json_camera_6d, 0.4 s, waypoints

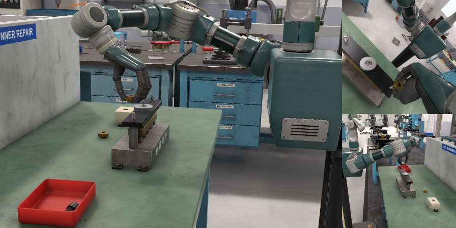R -106 -46 1257, -2 97 23, 100 1 6, 22, tips 15 29 124, 21 66 125, 4 67 125, -12 61 122, -28 63 109. Base. Camera 450, 2 -97 -24
{"arm": {"position": [-0.106, -0.046, 1.257], "rotation": [-0.054, -0.228, 0.972, 0.998, 0.011, 0.058], "gripper": 0.022, "thumb": [0.015, 0.029, 0.124], "index": [0.021, 0.066, 0.125], "middle": [0.004, 0.067, 0.125], "ring": [-0.012, 0.061, 0.122], "little": [-0.028, 0.063, 0.109]}, "base": [0.000, 0.000, 0.000]}

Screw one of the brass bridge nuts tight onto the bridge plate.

{"arm": {"position": [-0.101, -0.017, 1.262], "rotation": [-0.063, -0.227, 0.972, 0.998, 0.008, 0.066], "gripper": 0.008, "thumb": [0.017, 0.048, 0.118], "index": [0.021, 0.055, 0.122], "middle": [0.004, 0.059, 0.122], "ring": [-0.012, 0.061, 0.122], "little": [-0.028, 0.063, 0.109]}, "base": [0.000, 0.000, 0.000]}
